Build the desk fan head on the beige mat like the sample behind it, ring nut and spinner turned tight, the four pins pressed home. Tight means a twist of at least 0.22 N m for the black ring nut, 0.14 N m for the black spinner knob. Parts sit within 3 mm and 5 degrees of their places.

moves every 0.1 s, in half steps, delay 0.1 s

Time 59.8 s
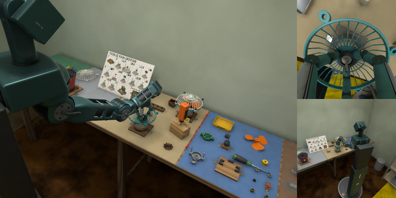C534 R505713513500600499575500434037t500473652i523513652m477513652e476660451

R500498500500618498500t500511496
R500498500502618500500t500513495i482490491m518490491
R500498500502600500500t500508497i489494495m511494495
R500498500502558500500t500501499i498499499m502499499
R500498500500522500500t500499500i501500500m499500500
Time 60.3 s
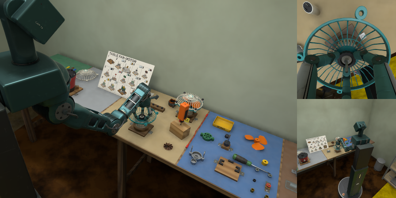C534 R505713513500600500485500401036t500473651i523513652m477513652e465674445

R500498498500508500500t500499500i501501500m499501500
R500498498498486500500t500498500i501501500m499501500
R500500498498442500500t500498500i502501500m499501500
R502500500500402500500t500497500i503502500m497501500
R502500500500386500500i503502500m497502500
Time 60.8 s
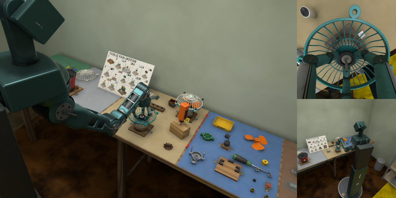C534 R505712513500600499492499400042t500470652i525515652m475515652e465674445

R500500500500384500500t500503501i497498501m504498501
R500500502500384502500t500503500i497498500m504498500
R500500502502402501500t500504500i496498500m504497500
R500498500502444501500t500501500
Rt500507498i490494496m511494496
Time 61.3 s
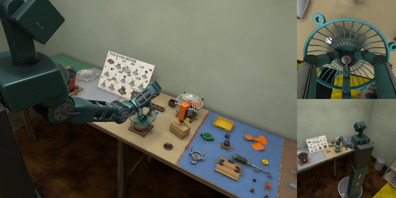C534 R505712513500600500579500438040t500471652i525514653m476514653e476658452

Rt500514495i481489491m518490491
R498500500500500500500t500516494i479488490m520489490
R498498500t500511496i484491493m514492493
R500498500500516500500t500510496
R500498500500558498500t500512495i482490492m516491492
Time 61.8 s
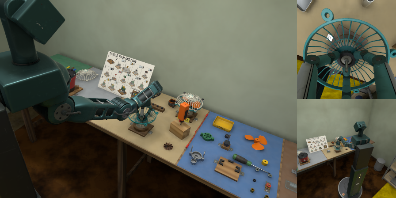C534 R505713513500600500583500445037t500473652i524514652m478513652e477656453

R500498500500596498500t500510496i485491493m514492493
R500498500500612500500
R500498500500614500500t500512495i483490492m516491492
R500498500500612500500t500514494i481489491m518490491
R498498500502596500500t500509497i488493495m511493495
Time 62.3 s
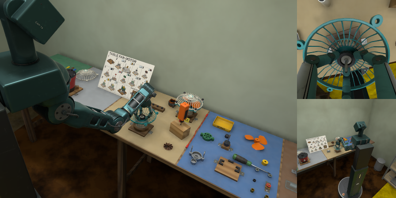C534 R505713513500600499512499401037t500473652i524514652m478513652e469671446

R498498500502558500500t500501500i498499500m502499500
R500498500500522500500t500499500i501500500m499500500
R500498500498506500500t500498500i501501500m499501500
R500500500498486500500t500498499i501501499m499501499
R498500500500442500500t500497500i502501500m499501500
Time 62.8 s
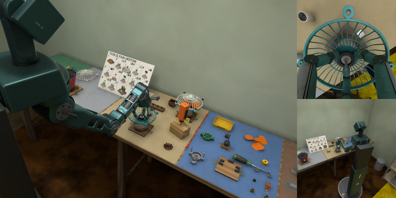C534 R505712513500600500476500403041t500471652i525515653m475514653e464675445

R500500500500404500500t500496500i504502500m495503500
R502500500500386500500
R502500500500384500500t500504501i496498500m504497500
R500500500500384502500t500504501i496497500m504497500
R499498502500400502500t500504500i496497500m505497500
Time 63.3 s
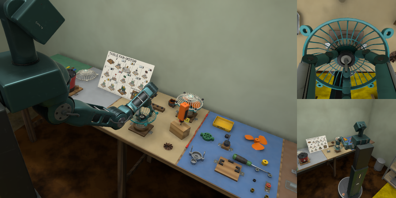C534 R505713512501600499560499420044t500470653i526515653m474515653e472666448

R500498500500440502500m502499499
R500500500502492500500t500508497i490494496m510494496
R502500500500554500500t500514494i482490491m518489491
R502500500500596500500t500513495i484490492
R502500500500614500500t500511496i485491493m516491493
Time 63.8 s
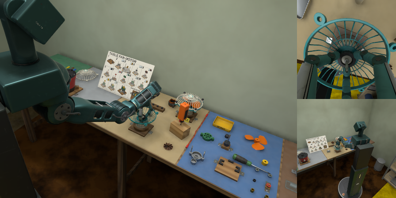C534 R505713513500600499568500427036t500474651i523513652m477513652e475660451

R502498500500616498500t500513495i483490492m518490491
R500498500500616498500t500514494i481489491m520488490
R500498500501600498500t500509497i488493495m512493495
R500498500502560500500t500501499i498499499m502499499
R500498498500524500500t500499500i501500500m499500500
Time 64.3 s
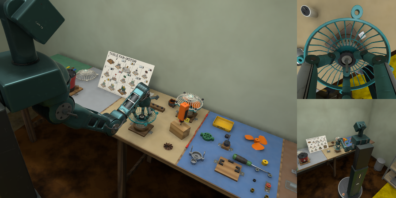C534 R505713513500600500480500402037t500474651i523514652m477513652e465674445

R500498498500508500500t500498500i501501500m499501500
R500500498500486500500t500498500i501501500m499501500
R500500498498440500500t500498500i502501500m498501500
R502500500498402500500t500496500i504502500m495503500
R502500501500386500500t500496500
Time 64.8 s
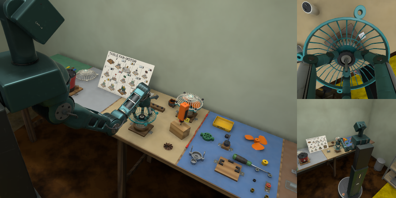C534 R505712512500600499502499400043t500470652i526515652m474515652e465674445

R500500502502384501500t500503501i496498500m504498500
R500500500502384501500t500503501i496498500m504498500
R500498500500400502500t500504500i496498500m504498500
R500498500500438500500t500502500
R500498500500492500500t500505498i494497498m505497498
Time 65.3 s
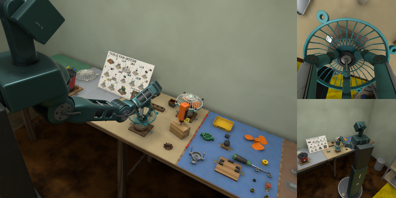C534 R505712513500600500583500444041t500471653i525515653m475514652e476658452

R500502500500554500500t500511496i486492494m513492494
R500500498500598500500t500517493i479488489m520488490
R500500498500614500500i479488490m520488490
R498500499500616500500
R498498499500618500500
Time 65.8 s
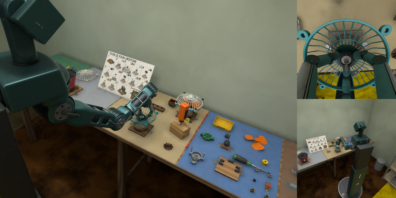C534 R506713513500600499533500406036t500474652i523513652m477513651e471668448

R498498500501602498500t500509497i488493495m512493495
R498498500501560498500t500502499i498499499m502499499
R498498500500522498500t500499500i501500500m499500500
R498498500500508500500t500499500i501500500m499501500
R500500500500486500500t500498500i501501500m499501500
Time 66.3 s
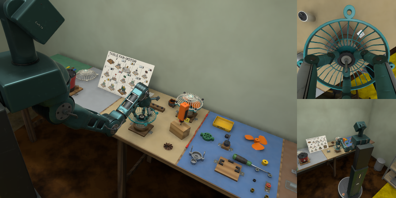C534 R505712513500600500476500403040t500472652i525514652m476514652e464675445

R500500500500442500500t500498500i501501500m498501500
R500500498500404500500t500496500i503502500m497502500
R502498500500388500500i502501500
R502500501500384500500t500504500i496498500m503498500
R502500501500382500500t500504500i496498500m503498500
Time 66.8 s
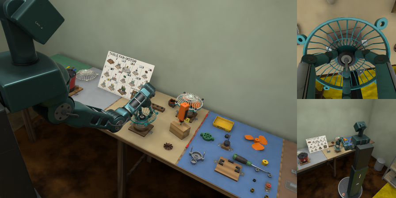C534 R505712513500600499541499409047t500468652i527516652m473516652e470670447

R500498500500400502500t500504500i496498500
R500498500502440501500t500499500i497498500m503498500
R500498500502492500500t500504498i494496497m506497498
R500500500500552498500t500511496i485492493m514492494
R500500500498596500500t500517493i478488488m521488489
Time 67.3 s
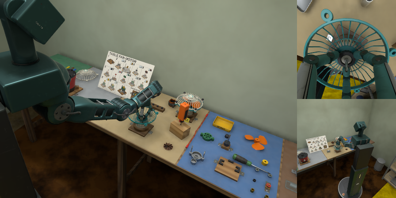C534 R505712513500600500580500441038t500472652i523513652m476514652e477657453

R500500500500614500500t500516494i480488490
R500500500502616500500
R500498500502618500500
R500498500500600500500t500509497i487493495m512493495
R500498500500558500500t500502499i498499499m502499499
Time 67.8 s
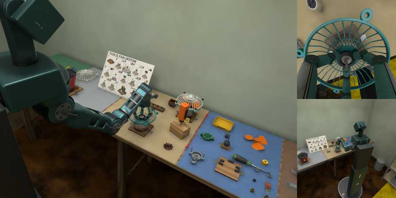C534 R505713513500600500493500400036t500474651i523513652m477513651e467673445

R500498500500522500500t500499500i501500500m499500500
R500500500500508500500t500499500i501501500m499501500
R500500500500488498500t500498500i501501500m499501500
R500500498500442500500t500498500i502501500m498501500
R500500498498402500500t500497500i502501500m497501500
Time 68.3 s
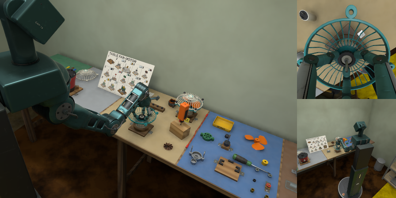C534 R505712513500600500483500401042t500471652i525515652m474515652e464675445

R502500500500386500500t500498500
R502500501500384502500t500503501i496498501m503498501
R502500501500384502500t500503501
R499498502500400502500t500504500i496498500m504498500
R498498500502438501500i497498499
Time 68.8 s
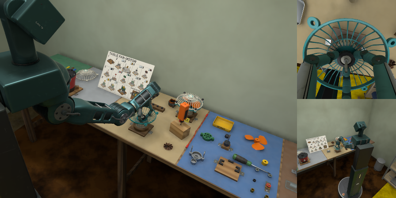C534 R506713513500600499574500433040t500471653i524514653m475514653e474662450

R498498500502492500500t500508497i488493494m510494495
R500500498500554498500t500514495i480488490m518489491
R500500498498596500500t500511496i483490492m515491493
R498498499500614500500t500512495i482490491m516491492
R498498499500618500500t500514494i480488490m518490491
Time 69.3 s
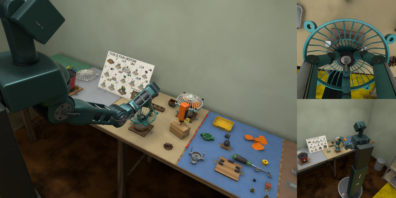C534 R506713513500600499552500415037t500473652i523513652m477513652e474664449

R498498500500618500500t500516493i478487488m520489490
R498498500501600498500t500510497i486492494m512493495
R498498500501560498500t500501499i498499499m502499499
Rt500499500i501500500m499500500
R500498502500506500500t500499500i501501500m499501500
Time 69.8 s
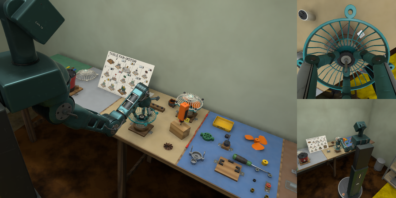C534 R505713512500600500477500403038t500472652i524514653m477514652e464675445

Rt500498500i501501500m498501500
Rt500498500i502501500m498501500
Rt500496500i505503500m496503500
Rt500496500i504502500
R500500500500498500500
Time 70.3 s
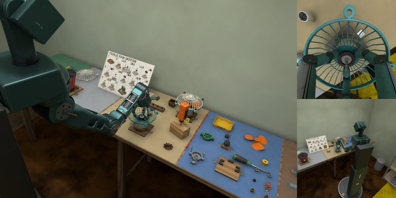C534 R505712513500600500475500403047t500468652i528516653m473516652e464675445

R500500498500466500500
R500500498498422500500
R502500500500394500500
R502500501500388500500i498499499
R502500500500386500500t500504500i495497499m504498500
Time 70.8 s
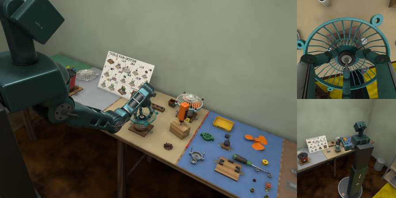C534 R505713513500600500531500405051t500466652i529517653m471517652e469671446

R500498500500386500500i495497500
R500498500502416501500t500504500
R500498502502458501500t500504500i496498500m504498500
R502500500500518500500t500504500m504498500
R500500500498574500500t500502500i499499500m501500500
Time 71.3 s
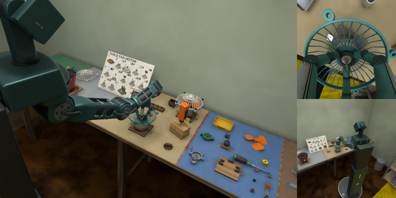C534 R505712513500600500584500446040t500471652i524514653m475514652e477656453

R500500498500586500500t500507497i490494496m510494496
R500500500502564500500t500515494i481489491m518489491
R500500500500544500500t500519491i475486486m523487487
R500500500500540500500t500515494i480489490m517490491
R500500500500538500500t500512496i483490492m514492494
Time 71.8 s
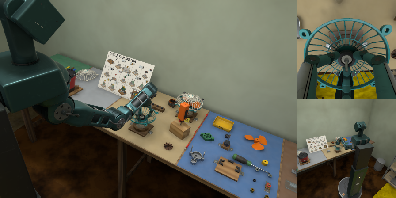C534 R505712513500600500541500409036t500473651i523513652m478513651e471668448

R500498500500538500500t500513495i482489491m516491493
R500500500500538500500t500514494i481488490m517490492
R500500500500538498500t500512495i483490492m514492493
R500498500500538498500
R500498500500538500500
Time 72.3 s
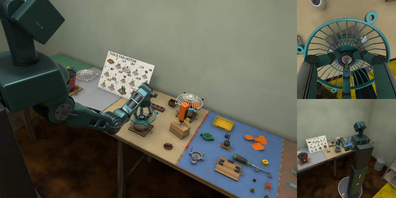C534 R505712513500600500507500400036t500473652i523513652m477513651e467672446

R500500500500538500500t500513495i482489491m516491493
R500498500500538500500i482489491
R500498500500528500500t500506498i492495497m508496497
R500500500500516500500t500499500i500500501m499500500
R500500498500508498500i501500500
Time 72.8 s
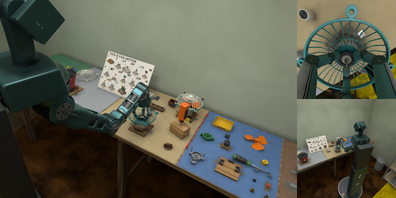C534 R505712513499600500477500403037t500473652i523513652m477513652e464675445

Rt500498500i501501500m499501500
R500500500500470500500t500498500i502501500m498501500
R502500500500424500500t500497500i503502500m497502500
R502500500500392500500
R502500500500384502500t500500501i498499500m500500501
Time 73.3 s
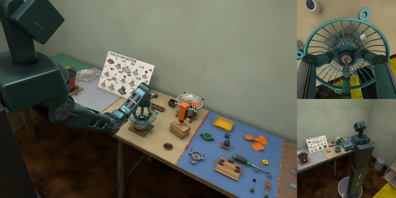C534 R505712513501600500509499400045t500469652i526515653m474515652e466673445

R502500500500384502500t500504501i495497500m503498501
R500498502500386500500
R499498502502414501500t500506500m505497500
R498498500500456502500t500506498i492496497m507496497
R500500498500518500500t500512495i483490492m515491493
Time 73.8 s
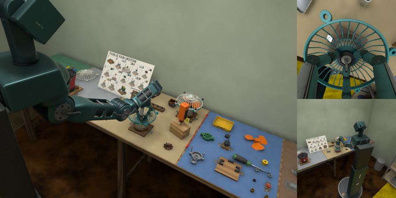C534 R505712513500600500584500445039t500473653i524514653m476514653e477657453

R500500500500574498500t500512494i482490491m515491492
R500500500500586500500t500511495i484491492m514492493
R498498500502564500500t500512495i483490492m515491493
R498498500502544500500t500515494i480488490m518490491
R498498500500538500500t500513495i482490492m515491493
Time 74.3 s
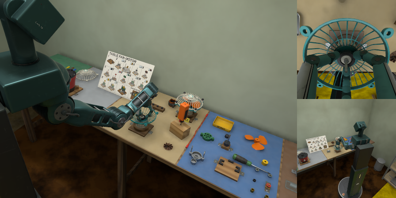C534 R505713513500600500547500412036t500473652i523513652m477513652e472667448

R498498500500538500500t500514494i482489491m516491492
R498498500500540500500t500512495i483490492m515491493
R498498500500560500500t500513495
R500498500500588500500t500511496i485491493m513492494
R500498500500578500500t500505498i493496497m506496497
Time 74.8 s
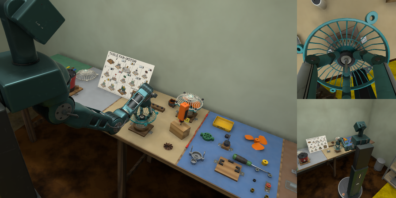C534 R505713513500600500504500400036t500473652i523513652m477513652e468672446

R499498502500542498500t500499500i501500500m500500501
R500498502500514498500m499500500
R500498500500504500500t500498500i501501500m499501500
R500500500500470500500t500498500i501501500m499501499
R500500500500424500500t500496500i503502500m497502500
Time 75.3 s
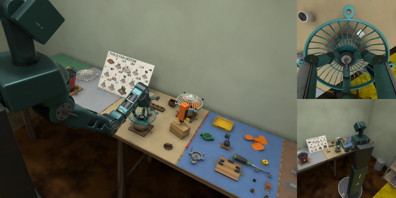C534 R505712513500600500477500403041t500471652i525515653m475514652e464675445

R500500500500392500500t500496500i505503499m496503500
R502500500500384500500t500501500i499499499m501500500
R502500500500384502500t500504500i496498500m504498500
R500500500500386502500i496498500
R500498500500414502500t500504500i496498500m504498500
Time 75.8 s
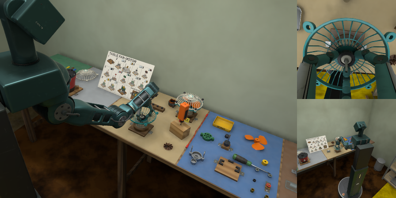C534 R505713513500600500566500425042t500471652i526515652m475514652e473665449

R500498500500456500500t500502499i498499499m502499499
R502500500500518500500t500509497i489493495m511493495
R502500500500576500500t500514495i482490492m518490491
R502500500500608500500t500514495i482490492m518489491
R500500500500616498500t500516493i480489490m520489490
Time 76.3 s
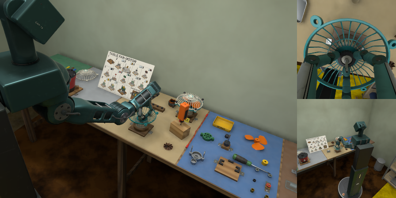C534 R505713513500600499562500422037t500473652i523513652m478513652e475661451

R500500498500618498500t500518492i478487488m522487488
R500498498502618500500
R498500500502586500500i479488490
R497506503500540500500t500512495i484491492m519489490
Rt500512495i484490492m519489490
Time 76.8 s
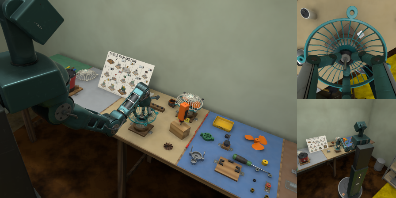C534 R505711512500600501479500402028t500478650i519511650m480511651e465674445

Rt500513494i482490490m519489489
R503504503500500500500
hold
hold
hold
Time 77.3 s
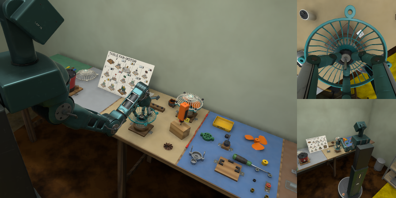C534 R505711512500600500478500402028t500478650i519511650m480511651e464675445

hold
R500502502
hold
hold
R500502502500500500500
R500500500
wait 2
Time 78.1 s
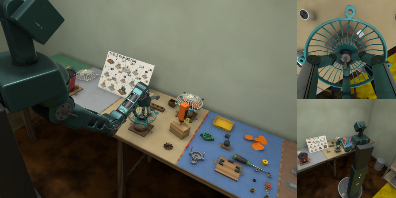C534 R505711512500600500479500402028t500478650i519511650m480511651e464675445

hold
R500504502500502500500t500512495i483490491m519489490
R501508504500504500500t500506497i490494495m512493494
Rt500495501i502501501m499501500
R501510504500504500500t500489502i510506502m491505501
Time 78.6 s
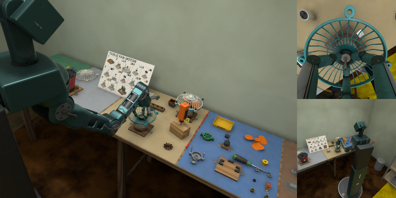C534 R505711512500600500478500403028t500478650i519511650m480511651e464675445

Rt500487503i512507503m489506502
Rt500488502m489507502
Rt500496501i504502501m493504502
Rt500501500m499501501
Rt500502500m501499500
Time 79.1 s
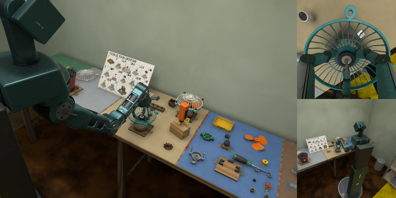C534 R505713513500600500476500403055t500464653i530517653m468518653e464675445

hold
R500500500500476500500
R500500500500432500500
R502500500500400500500t500506500i495497500m505497500
R502498500500388500500
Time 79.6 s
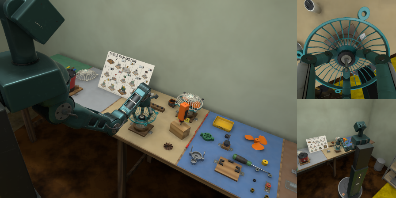C534 R505712513500600500507500400052t500466653i530517653m470517653e466674445

R502498501500408500500t500506500i495497500m505497500
R500498502500448500500t500501500i495497500m505497500
R500500500500506500500t500502499i497499499m502499499
R502500500500564500500t500509497i490494496m511494496
R500500500500602500500t500514495i484491492m517490492
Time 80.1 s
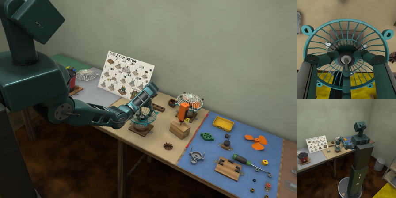C534 R505712513500600499547499412039t500472652i523514653m475514653e472666448

R500500500500616500500t500515494i484491492
R500500500502594500500t500516493i482490491m517490491
R498504500502548500500m518489491
Rt500508497i486492494m515491493
Rt500509496i485492493m516491492
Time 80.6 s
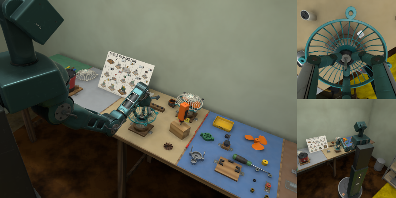C534 R506711512500600501479501402028t500479650i519511650m479512651e465674445

Rt500510496i484491492m517490492
R503502503500500500500t500511495i483490491m518490491
Rt500512495m519489490
Rt500513494i481489490m520489489
hold
R500502502500500500500
hold
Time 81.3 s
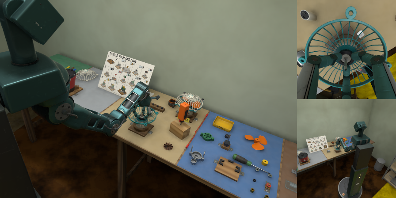C534 R506711512500600500479500402028t500479650i519511650m479512651e465674445

hold
hold
R500500500
hold
hold
hold
